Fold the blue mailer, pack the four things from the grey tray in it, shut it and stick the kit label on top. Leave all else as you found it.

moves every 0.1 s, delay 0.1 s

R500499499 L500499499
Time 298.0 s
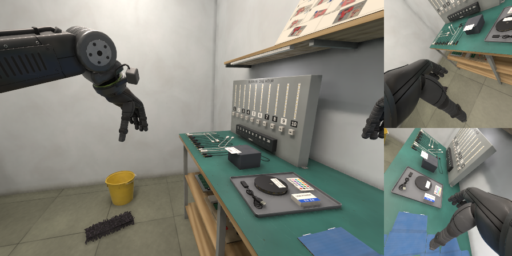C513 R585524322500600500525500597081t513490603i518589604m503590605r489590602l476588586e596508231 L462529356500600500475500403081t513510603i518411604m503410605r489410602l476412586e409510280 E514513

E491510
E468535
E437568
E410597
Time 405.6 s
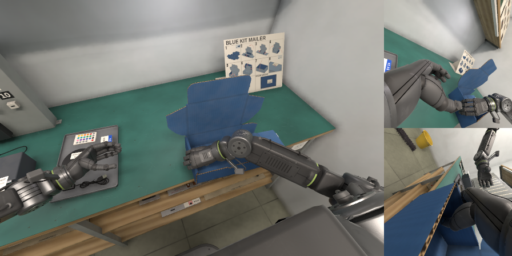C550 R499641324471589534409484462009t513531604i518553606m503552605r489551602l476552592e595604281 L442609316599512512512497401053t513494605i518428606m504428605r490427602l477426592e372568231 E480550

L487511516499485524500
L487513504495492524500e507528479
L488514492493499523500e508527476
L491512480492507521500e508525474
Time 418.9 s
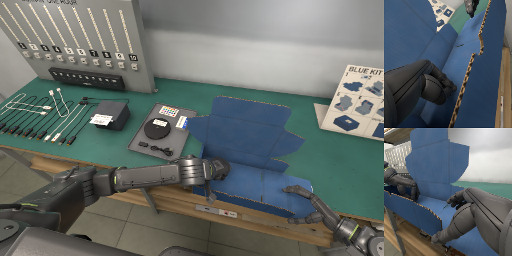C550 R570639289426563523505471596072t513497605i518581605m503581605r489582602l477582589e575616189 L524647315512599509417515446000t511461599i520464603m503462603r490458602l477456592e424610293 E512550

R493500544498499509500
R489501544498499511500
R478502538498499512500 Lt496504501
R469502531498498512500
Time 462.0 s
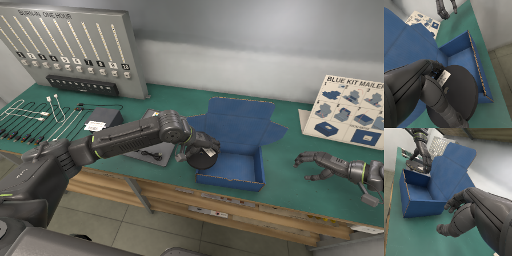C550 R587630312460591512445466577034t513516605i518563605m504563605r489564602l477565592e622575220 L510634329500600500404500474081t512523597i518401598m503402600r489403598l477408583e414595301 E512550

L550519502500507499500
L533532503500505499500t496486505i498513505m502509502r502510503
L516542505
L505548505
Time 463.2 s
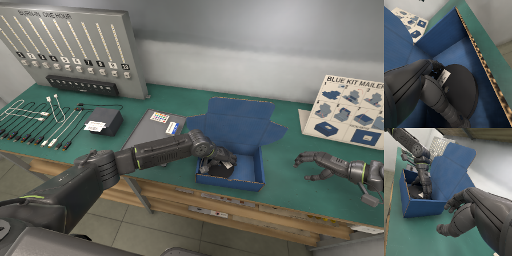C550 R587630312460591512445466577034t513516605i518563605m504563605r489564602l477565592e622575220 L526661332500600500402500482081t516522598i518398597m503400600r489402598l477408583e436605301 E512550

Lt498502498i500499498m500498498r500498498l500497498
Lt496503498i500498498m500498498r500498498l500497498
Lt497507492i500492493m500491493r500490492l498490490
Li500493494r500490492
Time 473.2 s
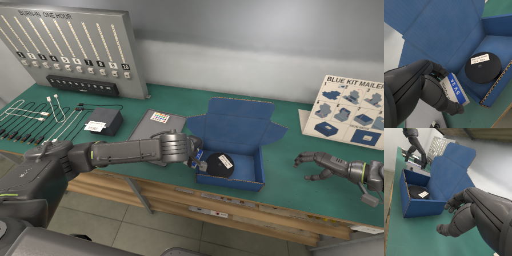C550 R587630312460591512445466577034t513516605i518563605m504563605r489564602l477565592e622575220 L503633328500600500456500410065t513500605i518423606m503422605r489422602l477424592e416594303 E512550

L570500497500503499500e570471534
L570500497e572468527
L569501497500502499500e574466520
L567503497500502500500e572472510
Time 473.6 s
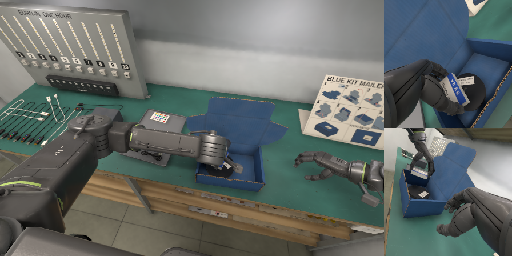C550 R587630312460591512445466577034t513516605i518563605m504563605r489564602l477565592e622575220 L526634327500600500453500412065t513500605i518423606m503422605r489422602l477424592e439585315 E512550

L557513500500502500500e560488500
L544525501500502499500e546504492
L526538503
L512545504
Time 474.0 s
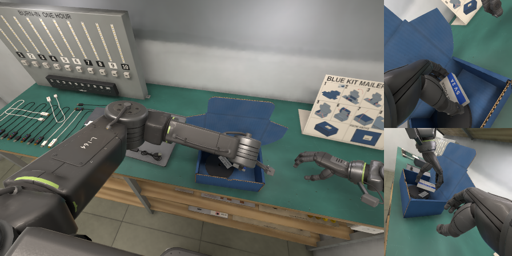C550 R586630312460591512446466577034t513516605i518563605m504563605r489564602l477565592e622575220 L545638327499600500451499413065t513500605i518423606m503422605r489422602l477424592e459579317 E512550

L504543504
L500538503
L499529501
L498522500t500484500i500507501m500505500r500504500
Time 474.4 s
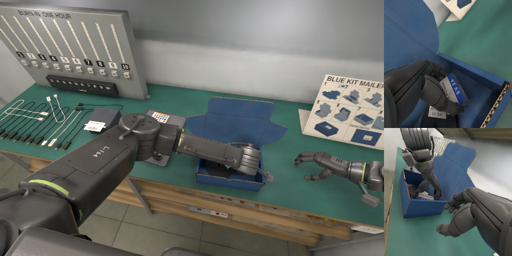C550 R587630312460591512445466577034t513516605i518563605m504563605r489564602l477565592e622575220 L549651328500600500451500413065t513500605i518423606m503422605r489422602l477424592e464586313 E512550

L498513499t500494500i500502500m500502500r500501500
Lt500501500i500499500m500499500r500499500
L499502499t500501500i500499500m500499500r500498500l500499499
Lt500501500i500498500m500498500r500498500l500498499
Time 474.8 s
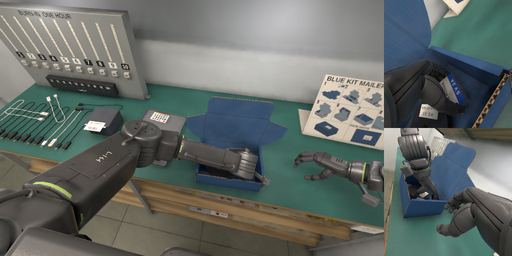C550 R587630312460591512445466577034t513516605i518563605m504563605r489564602l477565592e622575220 L549657328500600500451500413067t513501604i518422606m503422605r489421602l477424592e465589311 E512550

Lt500502500i500498500m500497500r500497500l500496499
Lt500505500i500495500m500494500r500493500l499492497
Lt499505500i500494500m500494500r500493500l500492497
Ll500493496
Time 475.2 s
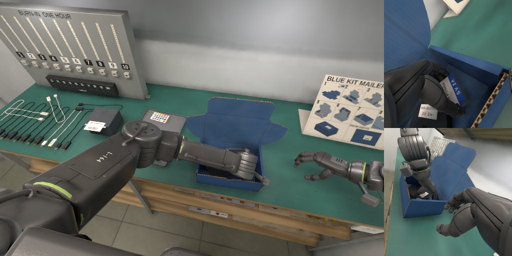C550 R587630312460591512445466577034t513516605i518563605m504563605r489564602l477565592e622575220 L549657328500600500451500413074t513505604i518418606m503418605r489417602l477421590e465589311 E512550

Li500498500
hold
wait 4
L499497500
L499486499
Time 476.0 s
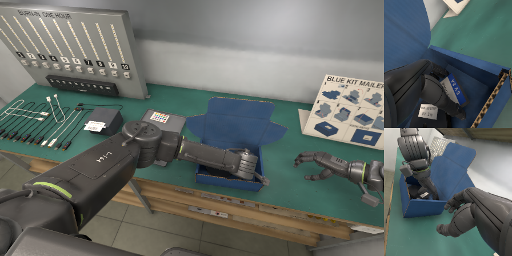C550 R587630312460591512445466577034t513516605i518563605m504563605r489564602l477565592e622575220 L549657328500600500451500413081t513508604i518415606m503414605r489413602l477417588e465589311 E512550

L499471499
L498454496
L494444493r501501500
L479446493
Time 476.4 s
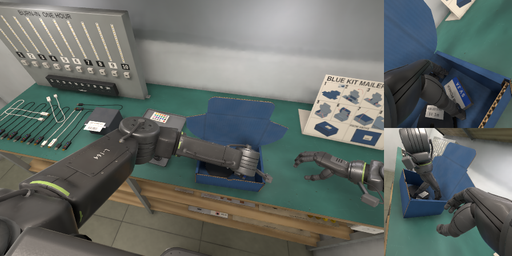C550 R587630312460591512445466576034t513516605i518563605m504563605r489564602l477565592e622575220 L549650328500600500451500413081t513508604i518415606m503414605r489413602l477417588e463586313 E512550

L463456494500499500500t500499500i500500499m500501500r500502500l499498499e467471517
L446471497r500501500e454461519
L435484499500498501500t500498501m500502500r500501500l499499500e449456517
L429492501t500495501r500501500e443463510
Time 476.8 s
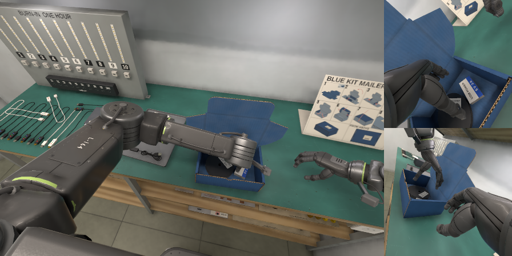C550 R587630312460591512446466576034t513516605i518563605m504563605r489564602l477565592e622575220 L540635326501600501451501413078t513507604i518417606m503414605r489414602l477417588e453577318 E512550

L427495501499498501500t500490502i500499500m500502500r500502500e437474502
L426496501499498501500t500499500i500498499m501500500e433484494
L426497501499498501500t500497501m500502500r500502500l500501501e431486488
L426497502499497501500t500504499i500497499l500501500e432487482
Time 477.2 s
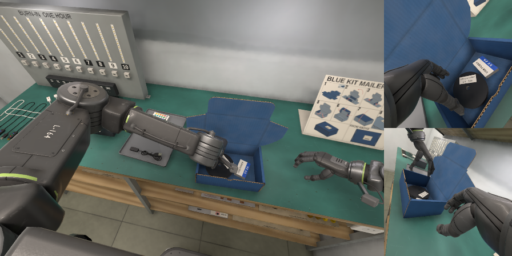C550 R587630312460591512446466576034t513516605i518563605m504563605r489564602l477565592e622575220 L517633327501600501453501412071t513501606i518418606m503416605r490416602l476416588e434568320 E512550

L427498503t500501499i500498499m500503500r500502500l500502501e432487476
L427499507499497501500t500501499i500498499e434488470
L428500510499497500500t500498499m500503500r500503500l500501501e435488464
L429502514500497500500e439488460
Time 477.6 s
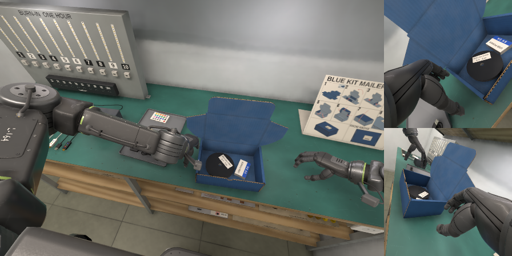C550 R587630312460591512446466576034t513516605i518563605m504563605r489564602l477565592e622575220 L494632329500600500455500411070t513502605i517420607m503419605r490418602l477419589e411564314 E512550

L430503518500497500500t500496500i500500498m500504500r500504500l500503501e446489458
L431504522500496501500t500499500i500496499m500501500l500501501e454489459
L434505526500496501500t500492501i500498500m500502500l500501501e463489463
L442506535500496500500t500497500i500499499m500503500r500503500l500502501
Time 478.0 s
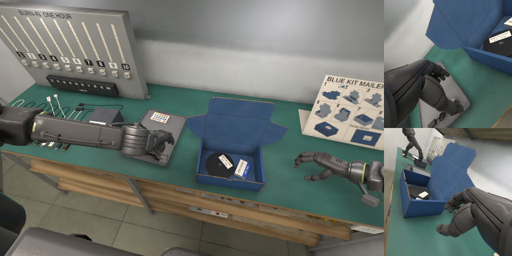C550 R587630312460591512445466576034t513516605i518563605m504563605r489564602l477565592e623575220 L472633335500600500458500409065t513499605i517420606m503422605r490422602l477421590e393560300 E512550

L452507545500497500500i500506499
L469507556500497500500i500506499
L484507564
L497506568t500493500i500495500m500502500
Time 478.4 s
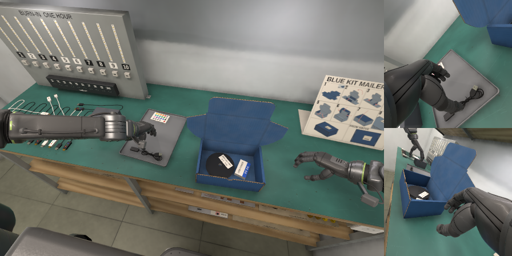C550 R587630312460591512445466577034t513516605i518563605m504563605r489564602l477565592e623575221 L456636349500600499462500408059t513496605i517424606m503425605r490424602l477423591e387558295 E512550

L505506570501499500500t500501500i500499500m501500500e539500538
L508506570t500502500i500502500m500499500e545498539
L509506570501499500500i500504499m500499500
L509506570
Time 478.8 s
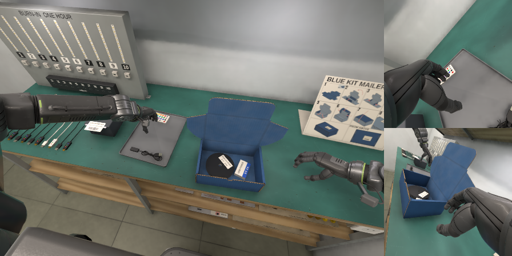C550 R587631312460591512445466577034t513516605i518563605m504563605r489564602l477565592e623575220 L455639371500600499463499407058t513495605i517423606m504425605r490425602l477423591e398558305 E512550

L509505569502499501500
L508504560
L507503547502499500500
L505502528
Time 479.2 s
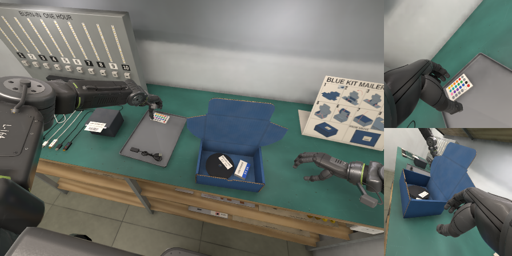C550 R587631311460591512445466577034t513516605i518563605m504563605r489564602l477565592e622575220 L458641393500600499463499407059t513496605i517425605m503425605r490425602l477423591e415562315 E512550

L503501513
hold
hold
hold
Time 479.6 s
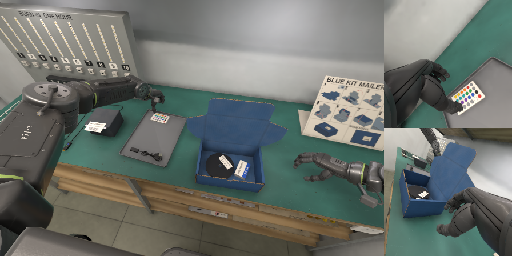C550 R587631311460591512445466577034t513516605i518563605m504563605r489564602l477565592e622575220 L459642401500600500464500407059t513496605i517425605m503425605r490425602l477423591e422566317 E512550

hold
hold
L500500498e498512499
Le495519495
Le495524494
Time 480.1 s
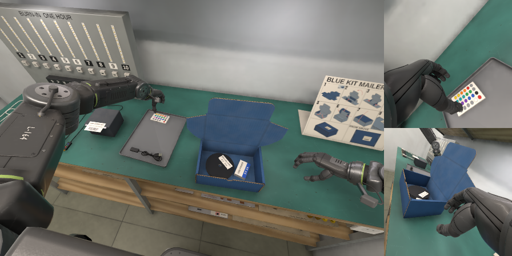C550 R587631311460591512445466577034t513516605i518563605m504563605r489564602l477565592e622575220 L459641401500600500464500407059t513496605i517425605m503425605r490425602l477423591e422566317 E512550

Le497525493
L499499499e499526492
Le501527492
Le504527492
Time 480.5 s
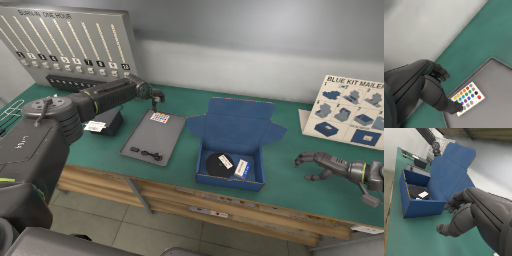C550 R587630311460591512445466576034t513516605i518563605m504563605r489564602l477565592e623575220 L459641401500600500464500407059t513496605i517425605m503425605r490425602l477423591e420573315 E512550

Le506526492
Le508526492
Le510525492
Le510520494
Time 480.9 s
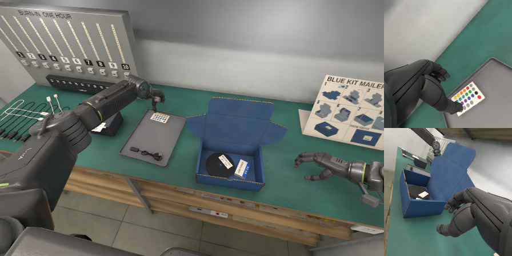C550 R587630311460591512445466577034t513516605i518563605m504563605r489564602l477565592e623575220 L459641401500600500464500407059t513496605i517425605m503425605r490425602l477423591e421582312 E512550

hold
hold
hold
hold
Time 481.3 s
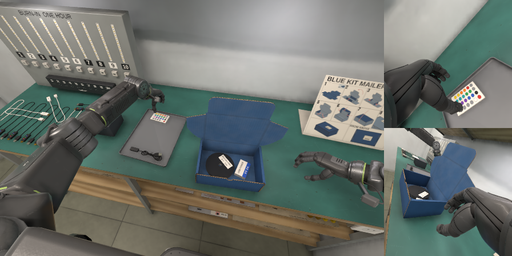C550 R587630311460591512445466577034t513516605i518563605m504563605r489564602l477565592e622575220 L459641401500600500464500407059t513496605i517425605m503425605r490425602l477423591e423587311 E512550

hold
L499514498500499500500
L498529498500498500500
L498541497
L498543498
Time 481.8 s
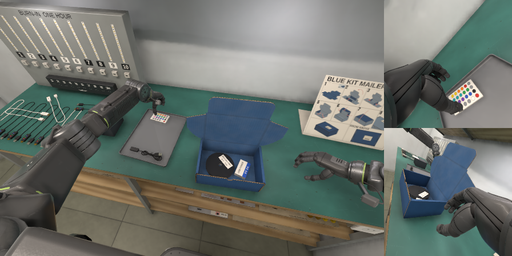C550 R587630312460591512445466577034t513516605i518563605m504563605r489564602l477565592e623575220 L459646401500600500465500406059t513496605i517425605m503425605r490425602l477423591e425588310 E512550

L498536497
L498526497
L498515496
L498509495
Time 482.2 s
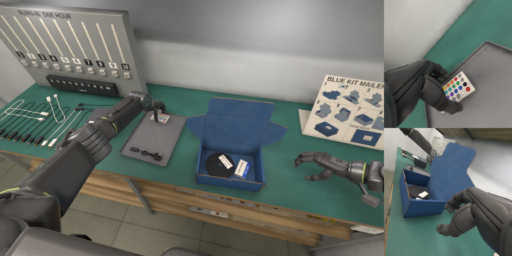C550 R587630311460591512445466577034t513516605i518563605m504563605r489564602l477565592e622575220 L459658400500600500466500406059t513497605i517425605m503426605r490425602l477423591e431591310 E512550

hold
hold
hold
Lt500498500i500503500m500502500r500503500l500503501
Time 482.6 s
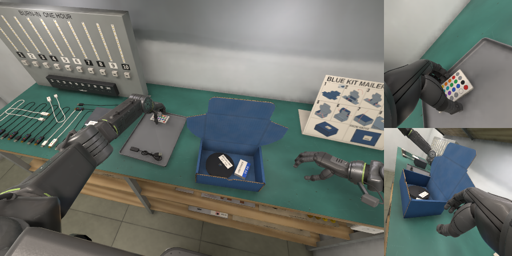C550 R587630312460591512445466576034t513516605i518563605m504563605r489564602l477565592e622575220 L458659400500600500466500406058t513497605i517425605m503427605r490425602l477423591e431592310 E512550

Lt500493500i500505500m500505500r500506500l500505501
Lt500491500i500505500
Lt500496500i500505500m500505500r500505500l500504500
Lt500501500i500501500m500500501r500505500l500504500
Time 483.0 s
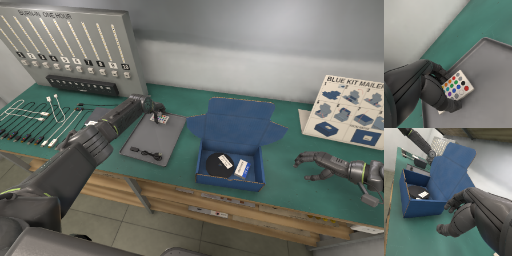C550 R587630312460591512445466577034t513516605i518563605m504563605r489564602l477565592e622575220 L458660400500600500466500406050t513492605i517430605m503430605r490430602l477428592e431592310 E512550

Lt500496500i500502500m500501500l500505500
Lt500490499i500504500m500502500
Lt501487499i500506500m500503500
Lt500489499
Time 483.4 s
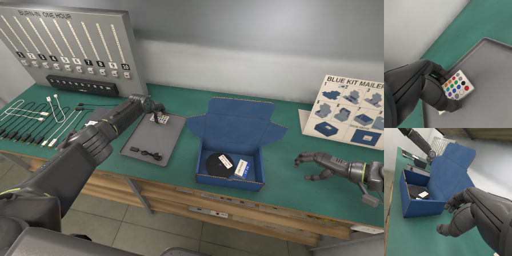C550 R587630312460591512445466576034t513516605i518563605m504563605r489564602l477565592e622575220 L458660400500600500466500406049t513492605i517431605m503431605r490433602l477433592e431592310 E512550

Lt500488499i500508499m500505499l500502500
hold
hold
L499499499
L499494499
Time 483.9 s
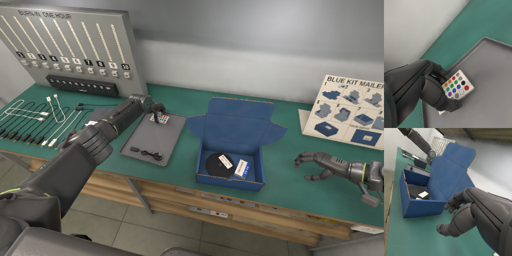C550 R587630312460591512445466577034t513516605i518563605m504563605r489564602l477565592e622575220 L458660400500600500466500406048t513492605i517431605m503431605r490433602l477435592e431592310 E512550

L499487499
L499475498
L499468498
L500473498
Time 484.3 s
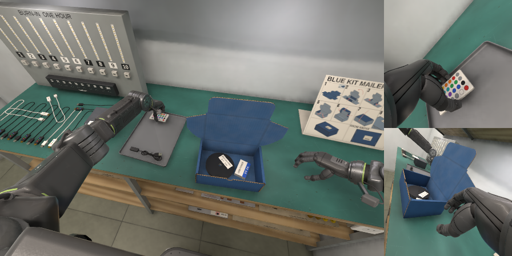C550 R587630311460591512445466577034t513516605i518563605m504563605r489564602l477565592e622575220 L458655400500600500466500406048t513492605i517431605m503431605r490433602l477435592e429592309 E512550

hold
hold
hold
Lt499488499i500507500m500504500r500502500
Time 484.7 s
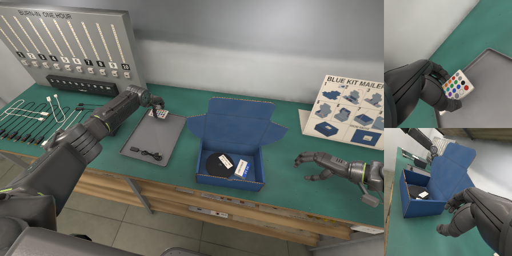C550 R587630312460591512445466577034t513516605i518563605m504563605r489564602l477565592e622575220 L458650400500600500466500406048t513492605i517431605m503431605r490433602l477435592e425590309 E512550

hold
L498496489
L496492471500501500500
L494487453500503500500
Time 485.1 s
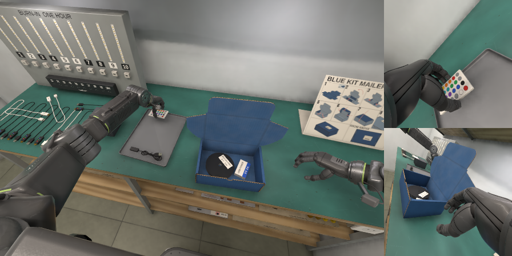C550 R587630311460591512445466577034t513516605i518563605m504563605r489564602l477565592e622575220 L458649398500600500466500406048t512491605i517431605m503431606r490434602l477435592e424591309 E512550

L493484440500504500500
L492482433500504500500
L493482430499504500500e445489463
L493482429499505499500
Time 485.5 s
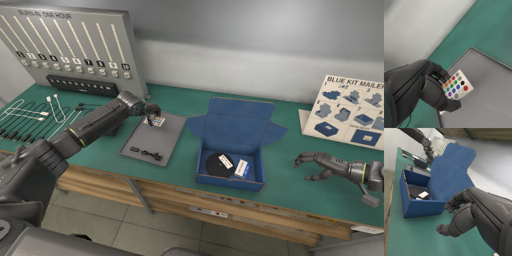C550 R587630311460591512445466576034t513516605i518563605m504563605r489564602l477565592e623575220 L456644380500600501462501407048t512491605i517431605m503431606r490435602l477435592e407592298 E512550

L493482429498505499500
L495482429498506499500
L500482430498507500500
L512483434499509500500
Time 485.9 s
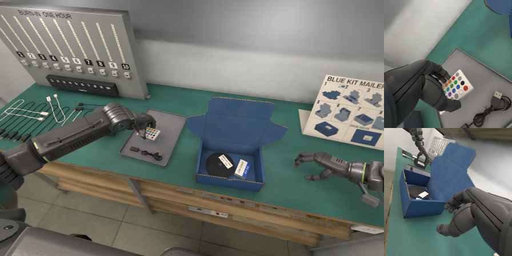C550 R587630312460591512445466576034t513516605i518563605m504563605r489564602l477565592e623575220 L454638358500600501458501409048t512491605i517431605m503431606r490435602l477435592e390586287 E512550

L528486441499513500500
L544490451499516500500
L555493461499519500500t502488499m500505499r500501500
L562495469499520500500
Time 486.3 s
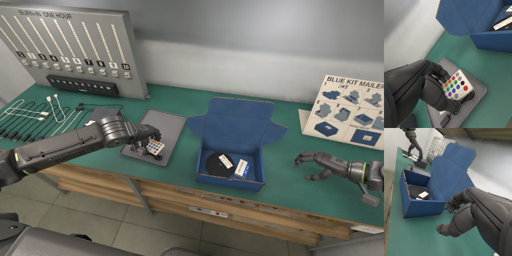C550 R587630312460591512445466577034t513516605i518563605m504563605r489564602l477565592e623575221 L463634340500600501445501416048t512491605i517431605m503431606r490435602l477435592e385582281 E512550

L566496475499520499500
L568497479499518499500
L569498484500516499500e549527529
L570499489500514500500
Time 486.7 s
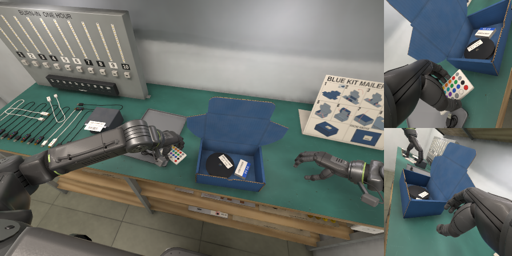C550 R587630312460591512445466577034t513516605i518563605m504563605r489564602l477565592e623575220 L484633331500600500429500430048t513491605i517431605m503431605r490435602l477435592e395592288 E512550

L570500494500513500500
L570501497500512500500
L570502500500511499500
L565508501500510499500t499488499i500508499r500501500
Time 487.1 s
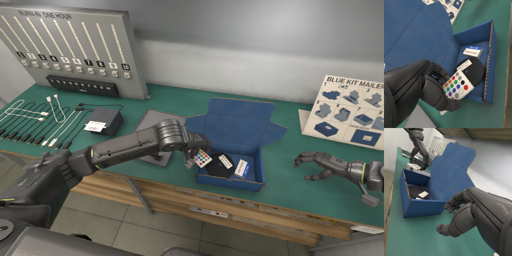C550 R587631312460591512445466577034t513516605i518563605m504563605r489564602l477565592e622575220 L507634329499600499419499441048t513491605i517431605m503431605r490435602l477435592e413600297 E512550

L555517503501508499500
L540529504501506499500
L523540505
L509543505
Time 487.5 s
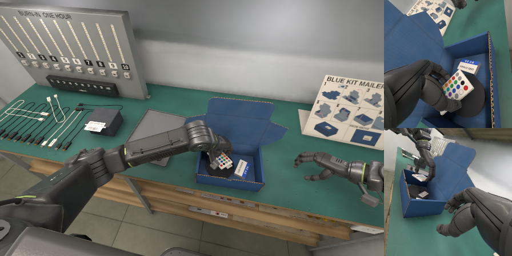C550 R587631312460591512445466577034t513516605i518563605m504563605r489564602l477565592e622575220 L525640330500600500414499449047t513492605i517432605m503431605r490435602l477435592e431604301 E512550

L501541505
L499533503
L498526501
L498518500t500494500i500504500m500502500
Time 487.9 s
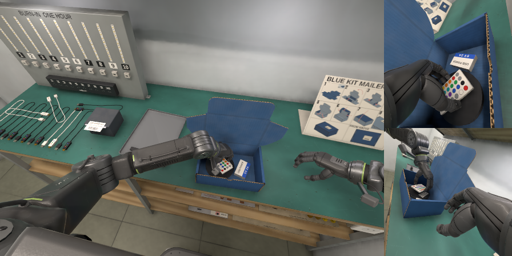C550 R587630312460591512445466577034t513516605i518563605m504563605r489564602l477565592e622575220 L527653332500600500414500450047t512492605i517432605m503431605r490435602l477435592e435607298 E512550

Lt501500500i500501500m500501500r500501500
Lt500501500i500499500m500499500r500499500l500499500
Lt500501500i500498500m500498500r500498500l500498500
Lt500502500i500497500m500497500r500496500l500497500
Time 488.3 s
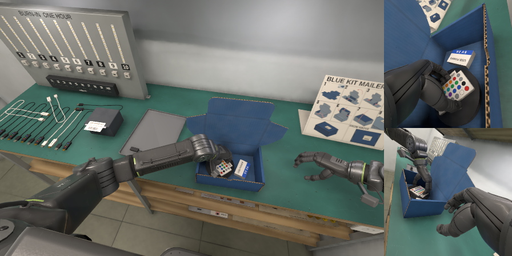C550 R587630312460591512445466576034t513516605i518563605m504563605r489564602l477565592e622575220 L527656332500600500414500449050t513493605i518431605m503431606r490436602l477435592e435609297 E512550

Lt500503500i500497500m500497500r500496500l500496500
Lt500506500i500493500m500493500r500487500l500491499
Lr500486500l500491499
Lr500491500
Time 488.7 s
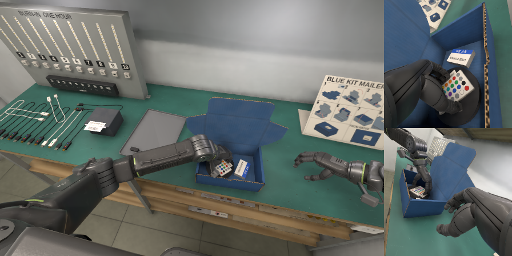C550 R587631312460591512446466577034t513516605i518563605m504563605r489564602l477565592e622575220 L526657332500600500414500449060t513498605i518425605m503425606r490426602l477427592e435609297 E512550

Lt500501500r500498500l500497499
Ll500498499
hold
Ll499497499
hold
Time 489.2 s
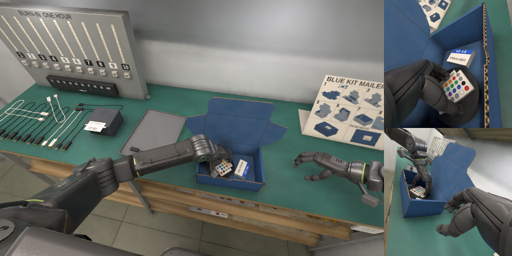C550 R587630312460591512445466577034t513516605i518563605m504563605r489564602l477565592e622575220 L526656332500600500414500449064t513500605i518423605m503422606r490421602l478424591e435609297 E512550

L499493499
L499480499
L499464498e496489512
L497449494
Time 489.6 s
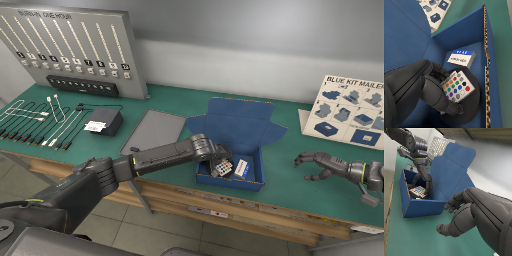C550 R587630312460591512445466577034t513516605i518563605m504563605r489564602l477565592e622575220 L527654332500600500414500449064t513500605i518423605m503422606r490421602l477421590e434608298 E512550

L487446492500498500500t500499500i500501500r500502500l500501500
L470452492500495500500t500494500i500503500m500502499
L453465493500491500500t500497500m500503500r500503500l500502501
L439479495500489501500t500496500i500503500m500501500
